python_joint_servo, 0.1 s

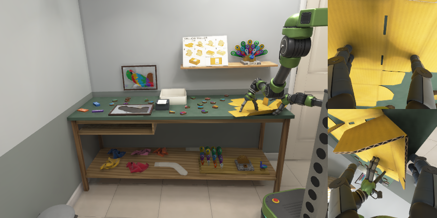R joints -24 -16 106 -61 -16 -89, 519 -29 60, 61 43 -66, -78 22 -58, 120, tips 0 -69 146, 12 67 147, -12 68 147. L joints -17 29 62 -39 -100 -76, 619 126 16, 4 -1 -100, 0 100 -1, 126, tips 0 75 146, 12 -74 147, -12 -74 147. Torso joints 636. Base. Camera -1052 1170 703, 93 -17 -33, -20 -98 -4
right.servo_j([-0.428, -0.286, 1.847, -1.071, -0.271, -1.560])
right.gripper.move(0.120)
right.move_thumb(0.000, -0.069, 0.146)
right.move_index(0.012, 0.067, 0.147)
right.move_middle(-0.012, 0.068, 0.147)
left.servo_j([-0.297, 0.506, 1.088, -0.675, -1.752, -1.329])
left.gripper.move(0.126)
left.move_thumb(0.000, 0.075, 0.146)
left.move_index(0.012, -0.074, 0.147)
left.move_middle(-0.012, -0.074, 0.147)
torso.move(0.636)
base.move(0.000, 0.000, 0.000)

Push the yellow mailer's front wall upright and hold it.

right.servo_j([-0.400, -0.234, 1.867, -0.602, -0.379, -2.007])
right.move_thumb(0.000, -0.070, 0.146)
right.move_middle(-0.012, 0.067, 0.147)
left.servo_j([-0.296, 0.499, 1.053, -0.666, -1.714, -1.321])
left.gripper.move(0.117)
left.move_thumb(0.000, 0.053, 0.152)
left.move_index(0.012, -0.045, 0.154)
left.move_middle(-0.012, -0.073, 0.147)
torso.move(0.635)
